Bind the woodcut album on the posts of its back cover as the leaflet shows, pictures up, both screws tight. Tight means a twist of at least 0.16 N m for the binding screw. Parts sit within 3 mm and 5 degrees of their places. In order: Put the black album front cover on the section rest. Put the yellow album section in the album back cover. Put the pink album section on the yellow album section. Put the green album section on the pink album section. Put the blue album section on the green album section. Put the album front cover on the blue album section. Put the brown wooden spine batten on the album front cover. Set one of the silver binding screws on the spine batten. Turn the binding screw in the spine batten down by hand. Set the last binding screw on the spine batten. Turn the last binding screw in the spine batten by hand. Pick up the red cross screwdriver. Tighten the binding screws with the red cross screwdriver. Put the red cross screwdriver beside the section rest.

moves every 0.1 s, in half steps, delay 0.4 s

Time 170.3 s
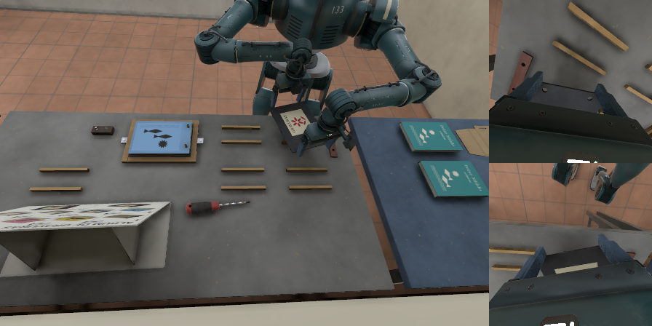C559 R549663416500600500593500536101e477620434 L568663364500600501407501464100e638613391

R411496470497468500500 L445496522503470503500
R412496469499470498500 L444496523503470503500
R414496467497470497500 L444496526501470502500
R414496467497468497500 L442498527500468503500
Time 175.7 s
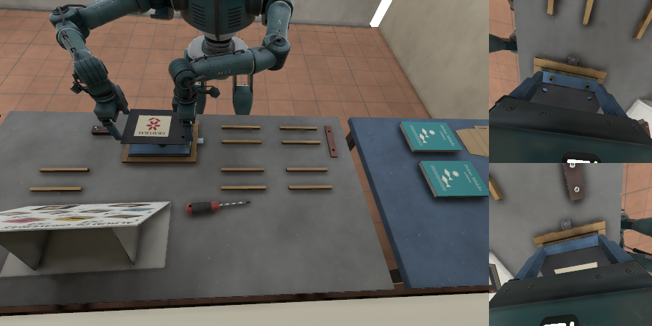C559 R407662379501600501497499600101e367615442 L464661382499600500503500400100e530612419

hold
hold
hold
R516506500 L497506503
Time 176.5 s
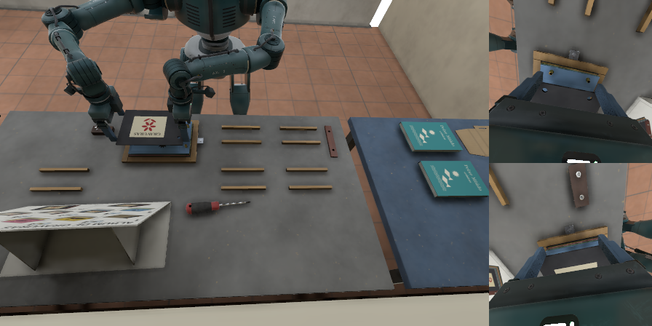C559 R405662378501600501496499600101e363615440 L461661382499600500504500400100e527612420

R518522500 L494522502
R514516501 L491516502
R513512500 L490512503501500504500
R513508500 L490506503
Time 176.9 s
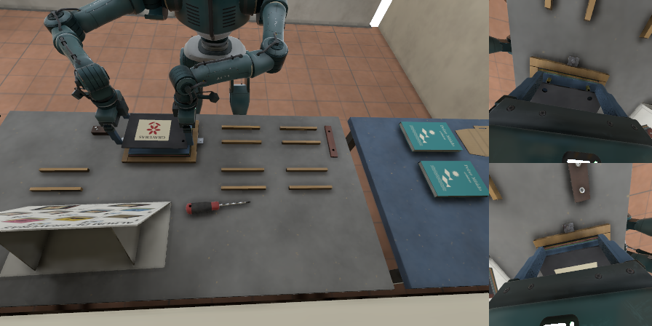C559 R408667378500600500496500600101e365617439 L464667382498600500504500400100e531616420

R513504500 L490502503
R513502500 L488500502
hold
hold
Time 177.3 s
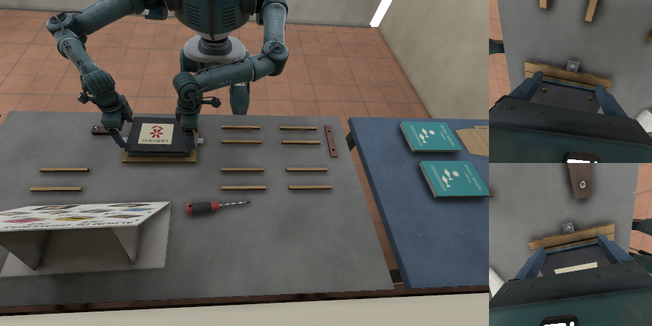C559 R409671378499600500496500600101e365618439 L465672382498600500504500400100e531618420

hold
R511502501 L490500503
R513506500 L490504503
R513506500 L488508502
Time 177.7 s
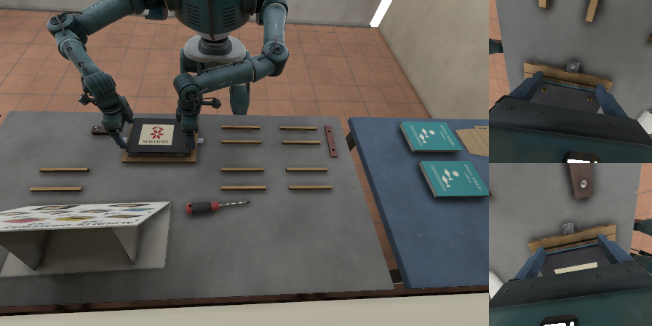C559 R409672378499600500496500600101e365619439 L465672382498600500504500400100e531619420

R513506500 L488506502
L488502502
hold
R513498500
hold
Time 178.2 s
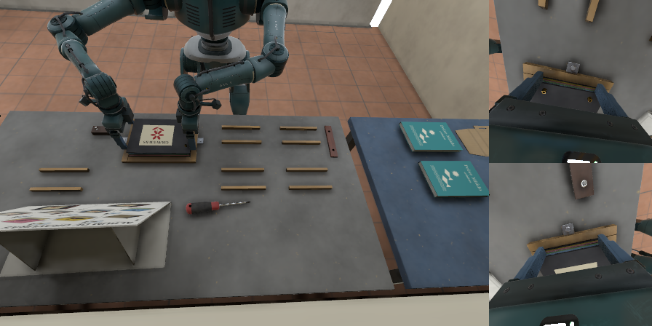C559 R409673378499600500496500600101e365619439 L465673382498600500504500400100e531619420

L490502503
R510498500 L493502504
R507498499 L495502504
R502496499 L501502504
R493494498 L507500502
R490488498 L511492501
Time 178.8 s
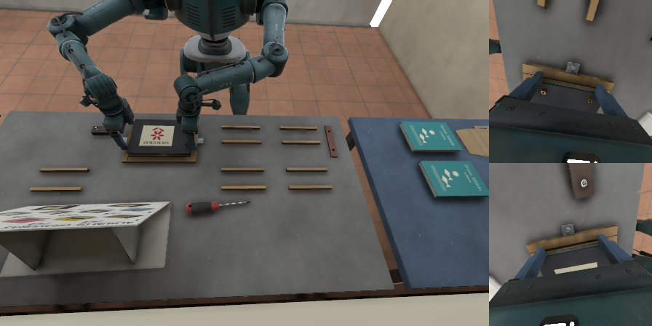C559 R409674378499600501496499600101e365619439 L465674382497600500504500400100e531619420

R490482498 L511480501
R493470501497498500500 L514466501497504500500
R494460502496492501460 L524458504496508501460
R494460505492482499500 L552464506490518498460
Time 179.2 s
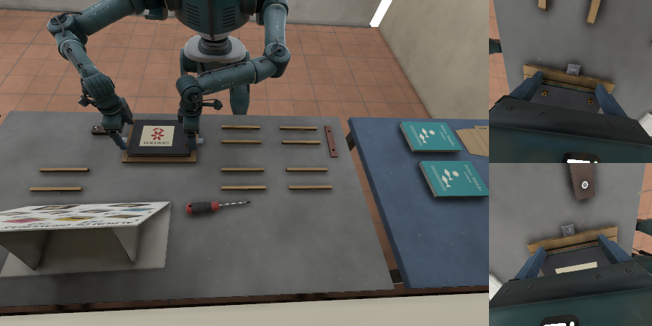C559 R408673378501600500496500600100e365619439 L466674382496600500504500400100e533620420

R492468506487472500500 L583476509485530497460e594480511
R486478509481462502500 L610488513478540495460
R485484510478456505500 L625496516475544492466
R485488510477456506500 L630502517475546489500
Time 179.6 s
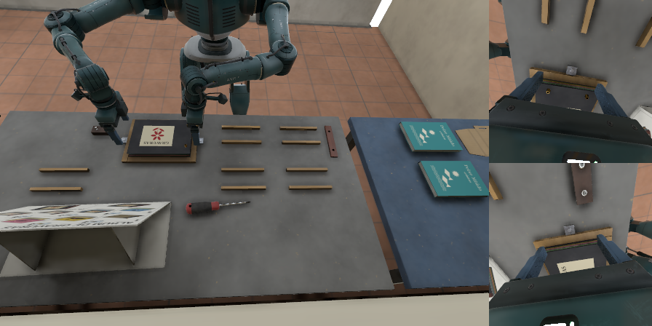C559 R406667378501600498493502600097e363617440 L469668383496600498501498400099e538617420

R485488510477456506500 L630502517475546489500
R483486511478456508500 L630500517476544486500
R483484511478456511500 L630498517476544483500
R485486510477456513500 L630500517476544481500e600488602
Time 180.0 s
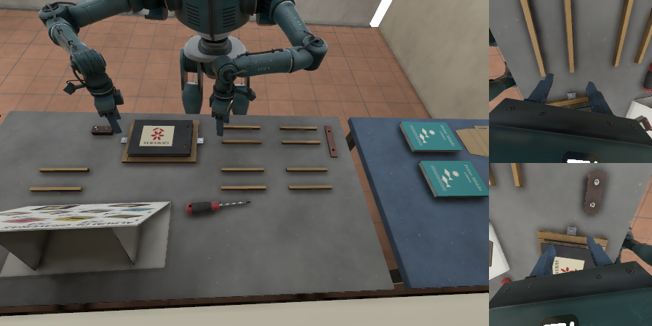C559 R403661380501599483463516592060e358615447 L495664385497598481470481407059e562614425

R485486510476458515500 L630500517475542479500e593486616
R485486510477458516500 L630498517474540478500
R483486511477460519500 L632498518475540476500
R483484511475460520500 L632498518476540473500
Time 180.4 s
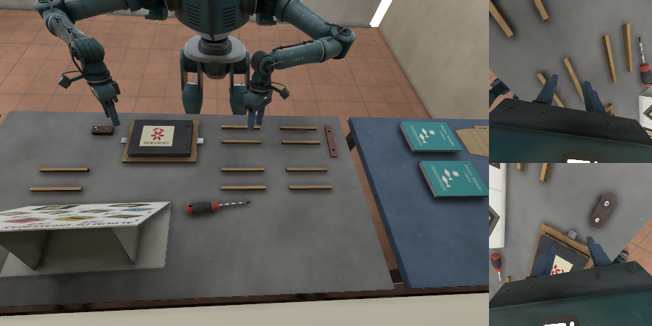C559 R400658382502594467434526571060e352614456 L523664388497593463439469427047e588614441

R483484511475462520500 L632498518476538471500
R483484511477462522500 L632498518475538469500
R485484510476464525500 L632498518475536469500
R485484510478466526500 L626498518476532468500
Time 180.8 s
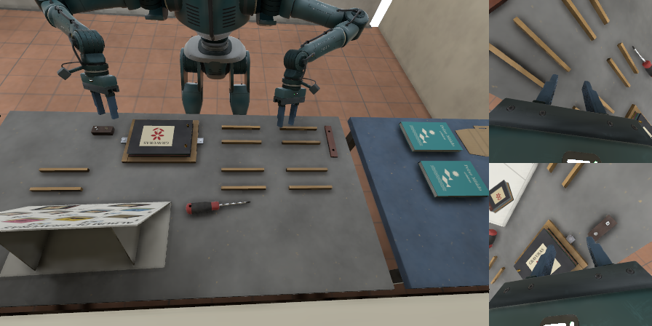C559 R397655385502587451413525542060e347613466 L551664391498584446416470456047e606612468

R486486511479470525500 L615496517479528468500
R489490509484478518500 L588496513484522474500
R494494505489486512500 L559498509489514483500
R497496500495492507500 L528500503494506492500
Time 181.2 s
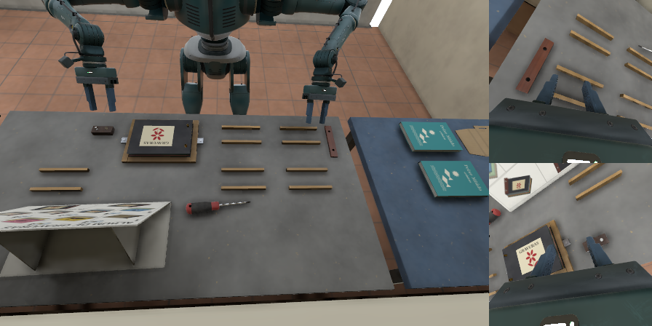C559 R393651387503578437402513512060e344610478 L579663394498573431402484486047e612609496

L508500501497502497500
hold
hold
hold
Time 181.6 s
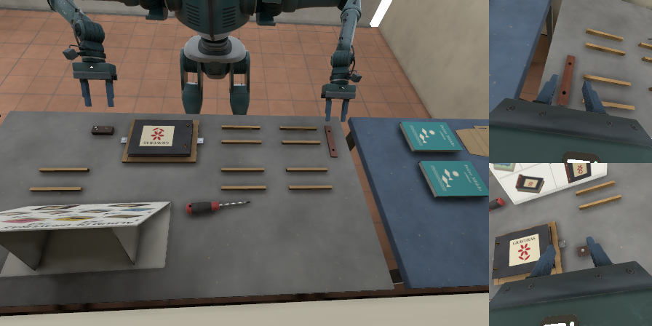C559 R391649389503571430400500496060e343608485 L596663397499565424400499500047e611606509

hold
L499500498
L497500497
hold
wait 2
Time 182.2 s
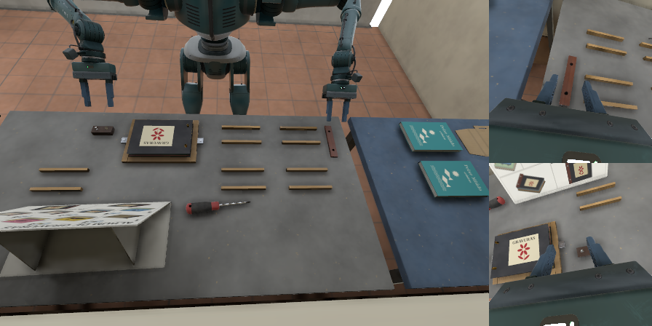C559 R391649389503571430400500496060e343608486 L596663397499564423400500501047e611606510

L501508494
L500518487
L499532477
L500542472502502499500
L498546473
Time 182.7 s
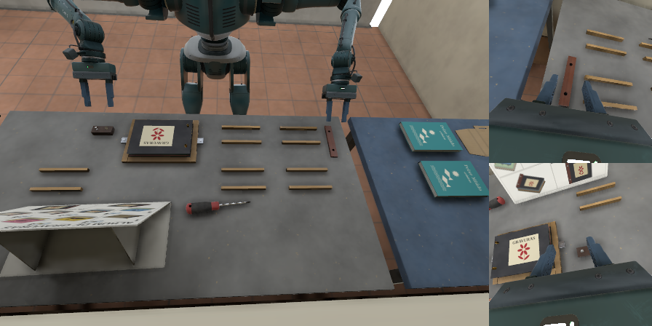C559 R391649389503571430400500496060e343608486 L596663396499564423400500501047e611606509

L499540477
R498500501 L500532487
L500526497
L500522500
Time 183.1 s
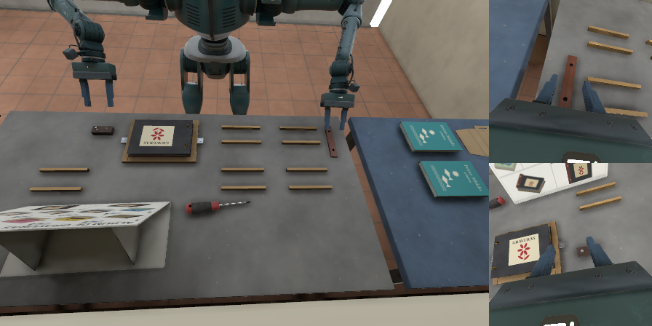C559 R391649389503571430400500496060e343608486 L596670391499565424400500502047e612608503

L500520500
L500516500
L500510500
hold
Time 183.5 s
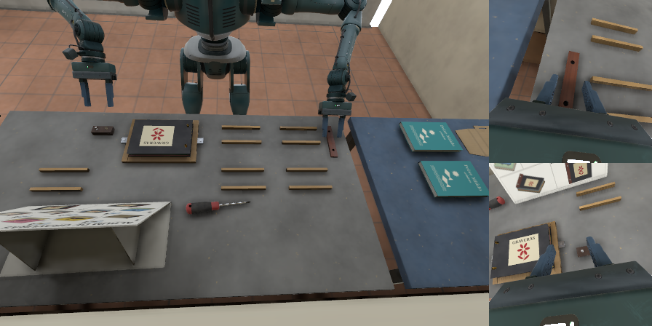C559 R391649389503571430400500496060e343608486 L596677389499565424400500502047e612610498

hold
L500502500
L500500500500500500465
L500498500
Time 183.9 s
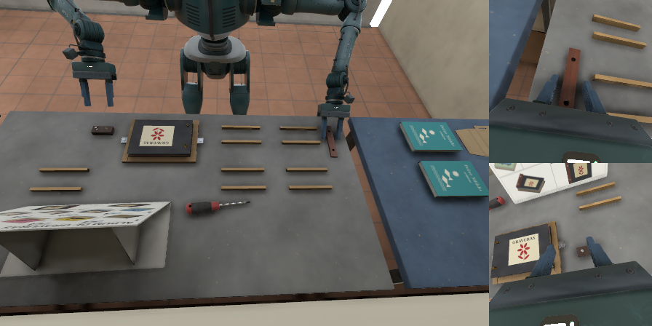C559 R391649389503571430400500496060e343608486 L596679389499564423400500502047e612610496

hold
hold
hold
hold
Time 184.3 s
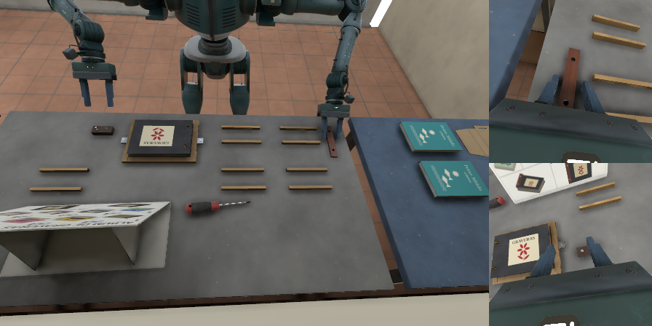C559 R391649389503571430400500496060e343608486 L595679389498564423400500502044e612610497

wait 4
L501500502
hold
hold
hold
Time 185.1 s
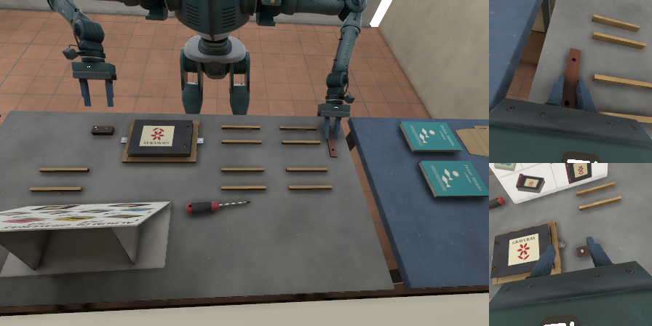C559 R391649389503571430400500496060e343608486 L596679389499564423400500502025e612610497

L500496500
L500490500
L500474500
L499458498
L497442500
L492432499
L469444497
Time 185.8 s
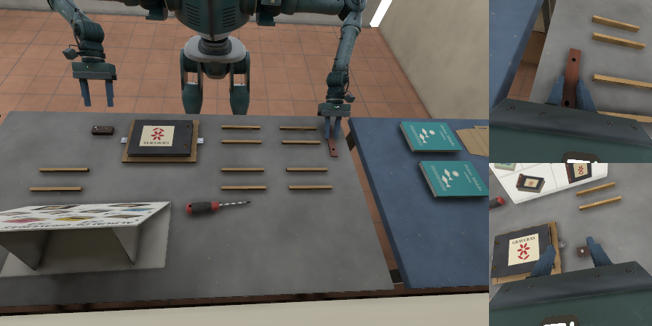C559 R391649389503571430400500496060e343608486 L596678389499564423400500502025e612610497

L442464496
L417482493501498502500
L401494493
L394500494
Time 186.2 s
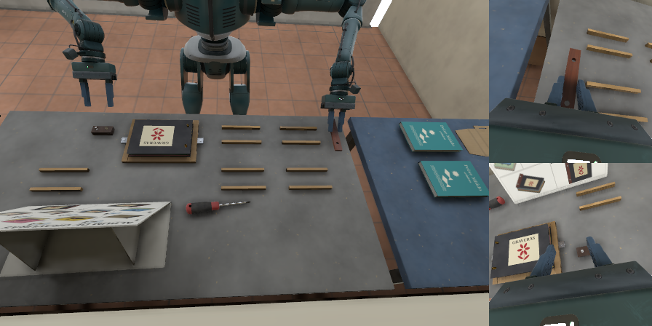C559 R391649389503571430400500496060e343608486 L595667389499564423400500502025e612608501

L392502495e498512434
L392500495e493508423
L394500494
L394500494500498500500
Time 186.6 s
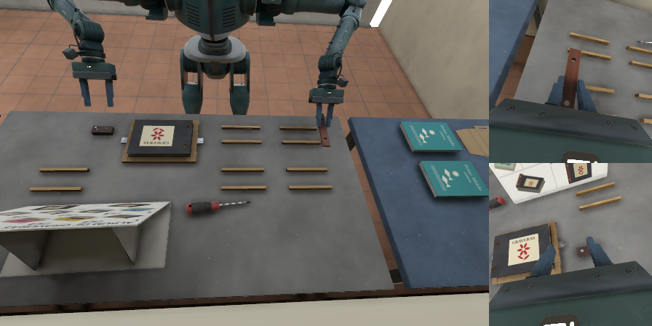C559 R391649389503571430400500496060e343608486 L579662388499565424400500501025e612609496

L392502495
L392500495
L392500495500500500500
L394500494
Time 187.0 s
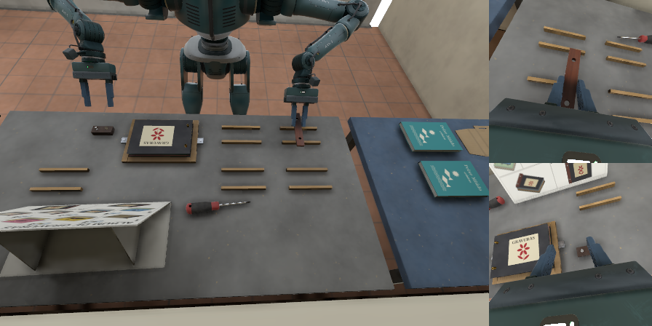C559 R391649389503571430400500496060e343608486 L556662388499565424400500501025e610612481

R498500501 L394502494500498500500
L392500495e417512402
L392500495
L394500494
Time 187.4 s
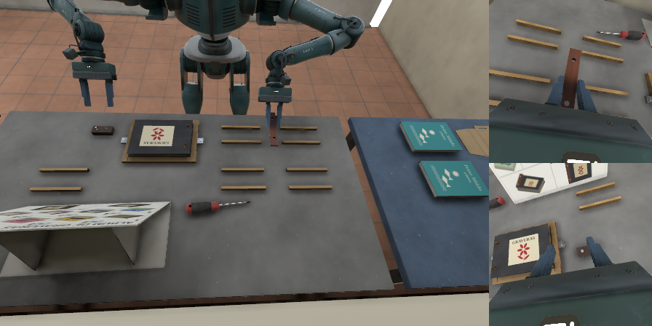C559 R391649389503571430400500496060e343608486 L533662387500565424400500500025e601616459

L394502497500498500500
L394500497
L392500495
L394500494
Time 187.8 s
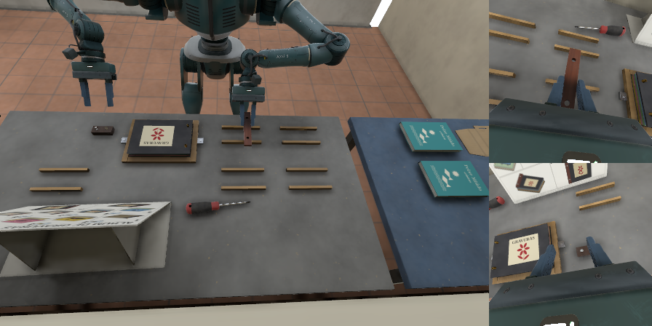C559 R391649389503571430400500496060e343608486 L513662387501565424400500499025e584620438

L394500497498500501500
L394500497
R499498498499502498500 L394500497
L395500496500500500500
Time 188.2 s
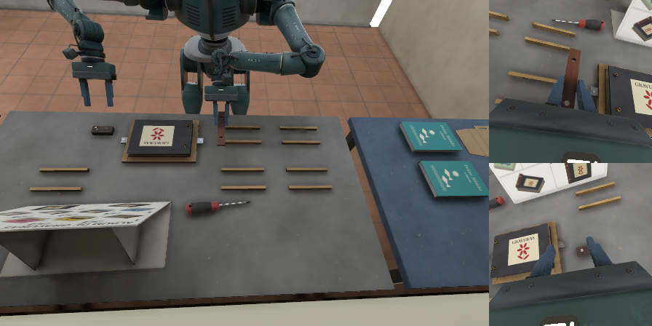C559 R391649389503571430400500496060e342608486 L487662386502565424400500497025e561623426

R500500500500500500500 L402500495
L425498497500500500500
L450498499498500501500
L476500499
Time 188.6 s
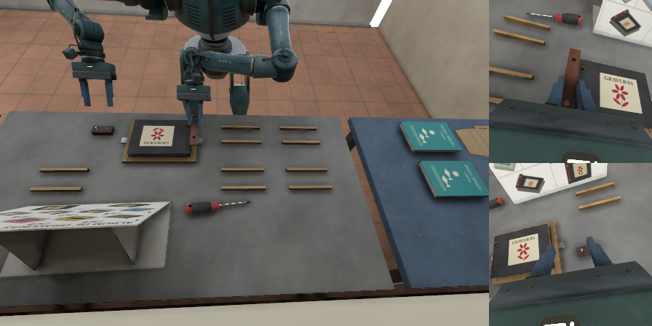C559 R391649389503571429400500496060e342608486 L464662385502565424400500497025e538625421

hold
hold
hold
R498500501
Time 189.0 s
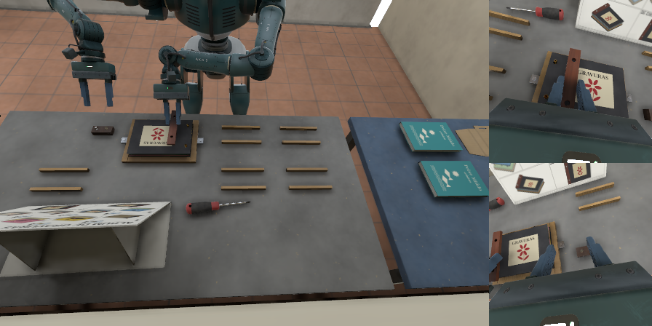C559 R391649389503571429400500497060e342608486 L447662385503565424400500496025e521625422

L502500499
L509502498
L519504498
L533508496
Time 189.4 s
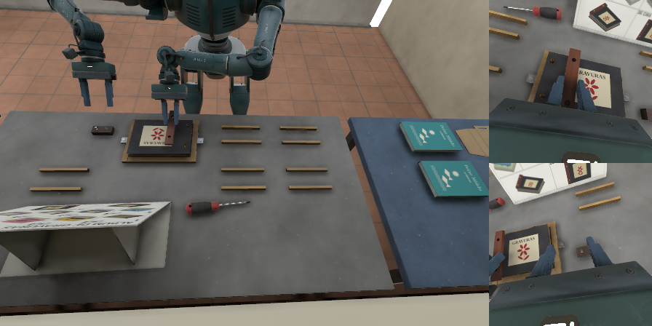C559 R391649389503571429400500496060e343608486 L446662385502564423400500497025e521625422

L542512494
L545516494
L540516495
L527516496
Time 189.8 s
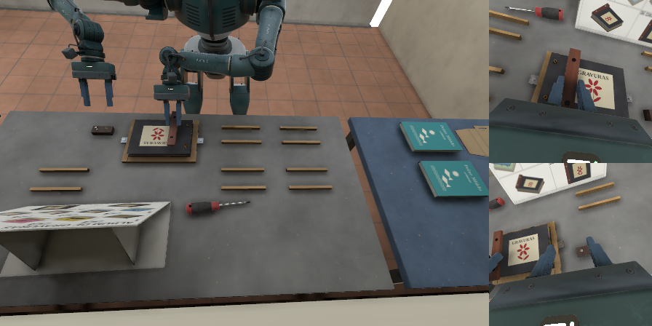C559 R391649389503571429400500496060e342608486 L449663385502564423400499497025e522625422

L513516497
L504514499
L503512500
L500512500
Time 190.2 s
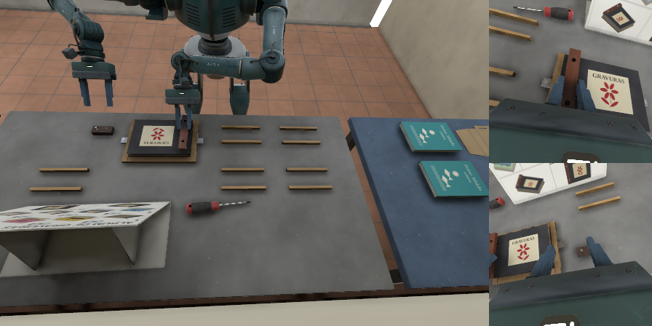C559 R391649389503571429400500496060e342608486 L458666383502564423400499497025e531627421

L500510500
L500508500
L500504500
hold
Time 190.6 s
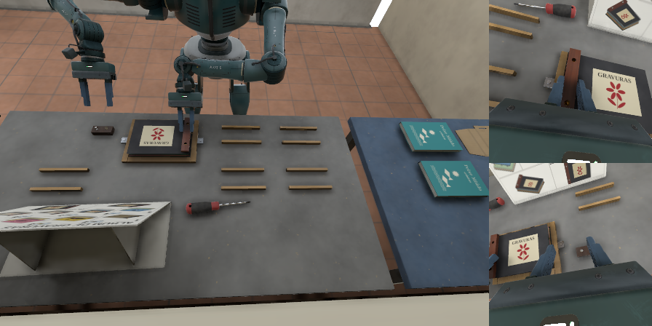C559 R391649389503571429400500496060e342608486 L459669383502564423400499496025e533628422

hold
L500502500499500498523
hold
L500500500
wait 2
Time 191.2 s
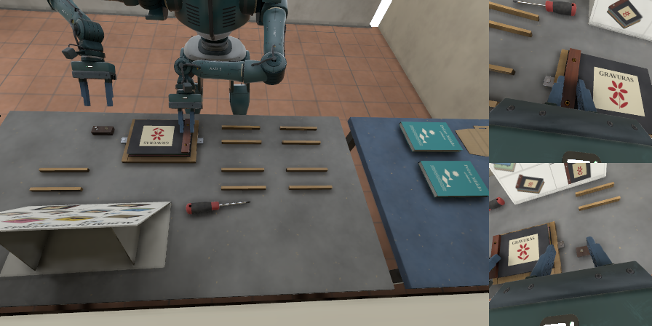C559 R391649389503571429400500496060e342608486 L459670383502564423400499496025e533629422

hold
hold
hold
L500498500
